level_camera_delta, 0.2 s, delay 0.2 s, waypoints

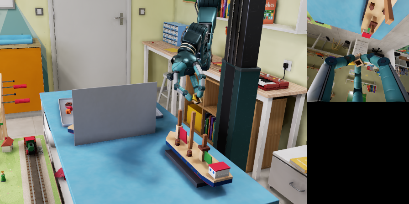R 147 334 1007, 24 72 -65, 97 -15 20, 19, tips 0 -18 152, 16 9 152, -15 9 152. Base. Camera 624, 1 34 94, 100 -3 0

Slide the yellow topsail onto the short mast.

R536539492533454545486t500510496i488493494m513493493 B500500500
